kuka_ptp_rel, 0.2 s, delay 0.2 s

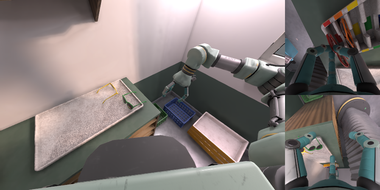R joints 89 54 -86 106 -103 97 35, 453 -214 176, -10 33 -94, -96 20 17, 95, tips 0 -56 147, 48 28 147, -48 28 147. L joints 72 117 -91 78 -109 100 -22, 75 736 132, -10 -8 -99, 65 75 -13, 3, tips 0 10 146, 8 -5 144, -7 -6 144. Torso joints 425. Base. Camera 101 -6 598, 65 -7 -75, -10 -99 0

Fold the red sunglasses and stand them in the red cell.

R: GRIP(95.6)
L: PTP_REL {A1 1.16, A2 0.53, A3 -1.52, A4 0.84, A5 0.01, A6 -1.54, A7 0.95}
L: GRIP(2.4)
